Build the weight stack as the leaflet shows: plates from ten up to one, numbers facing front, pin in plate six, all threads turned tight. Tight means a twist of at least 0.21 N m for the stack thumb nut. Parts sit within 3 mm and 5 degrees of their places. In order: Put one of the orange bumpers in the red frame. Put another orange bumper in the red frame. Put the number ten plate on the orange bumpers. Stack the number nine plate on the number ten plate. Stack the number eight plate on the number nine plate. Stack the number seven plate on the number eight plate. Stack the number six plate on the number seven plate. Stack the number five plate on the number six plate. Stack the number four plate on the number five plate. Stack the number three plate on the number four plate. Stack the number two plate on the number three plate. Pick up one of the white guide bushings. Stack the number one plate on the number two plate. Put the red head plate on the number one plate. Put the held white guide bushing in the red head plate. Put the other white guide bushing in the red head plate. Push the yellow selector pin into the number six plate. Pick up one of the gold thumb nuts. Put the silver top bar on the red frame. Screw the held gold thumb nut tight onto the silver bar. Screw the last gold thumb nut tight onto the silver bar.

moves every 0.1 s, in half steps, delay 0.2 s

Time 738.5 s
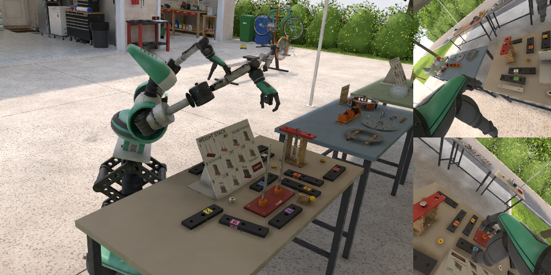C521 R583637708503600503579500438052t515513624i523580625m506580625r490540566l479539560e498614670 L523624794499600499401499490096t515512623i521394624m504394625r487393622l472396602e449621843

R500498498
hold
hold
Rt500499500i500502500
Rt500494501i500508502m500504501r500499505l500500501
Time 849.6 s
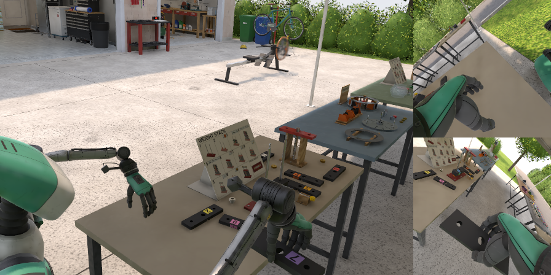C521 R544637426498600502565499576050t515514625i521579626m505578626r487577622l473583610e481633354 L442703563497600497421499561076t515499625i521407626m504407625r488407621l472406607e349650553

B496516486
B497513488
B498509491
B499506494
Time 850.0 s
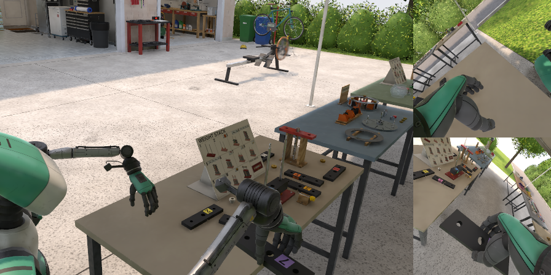C521 R539637424498600503569499572050t515514625i521579626m505578626r487577622l473583610e471633355 L443703566497600497424499565076t515499625i521407626m504407625r488407621l472406607e350650560

hold
B499502499
Rt503539488m499487496 B499504498
B498508496
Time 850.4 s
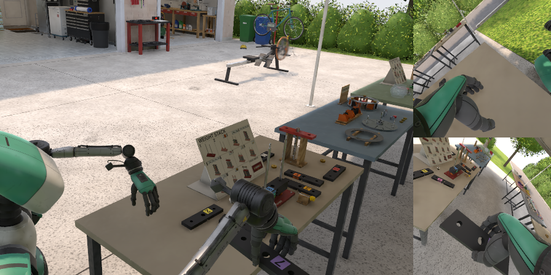C521 R537637423498600503570499571050t515514625i521579626m505578626r487577622l473583610e468633356 L444703567497600497425499567076t515499625i521407626m504407625r488407621l472406607e350650563

B498511494
B497515493
B496519491
B495522490
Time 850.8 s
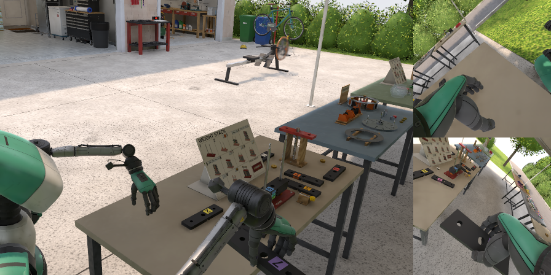C521 R535637423498600503571499570050t516514625i521579626m503578625r487577622l473583610e466633357 L444703568497600497426499567076t515499625i521407626m504407625r488407621l472406607e350650565

B494525488
B494529486
B493533484
B493536483
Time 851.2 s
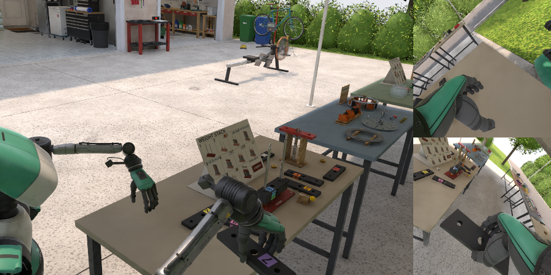C521 R528637426498600503573499568050t516514625i521579626m503578625r487577622l473583610e455633362 L442703573497600498428499570076t515499625i521407626m504407625r488407621l472406607e348650575

Rt501539488 B492539481
B491541480
B490544478
B490547478
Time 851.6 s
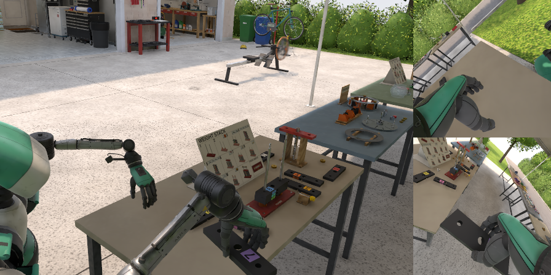C521 R520637429499600503576499565050t516514625i521579626m503578625r487577622l473583610e446633368 L440703581496600498431499573076t515499625i521407626m504407625r488407621l472406607e346650585

B490550476
B490552475
B489554473
B489556473
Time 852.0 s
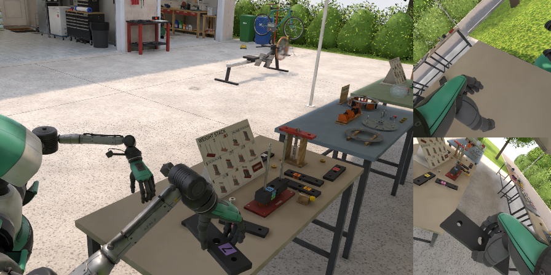C521 R506637436499600503581499559050t515514625i521579626m503578625r487577622l473583610e426633382 L437703593496600498437499578076t515499625i521407626m504407625r488407621l472406607e344650606

B488558472
B488560471
B488562470
B488563470
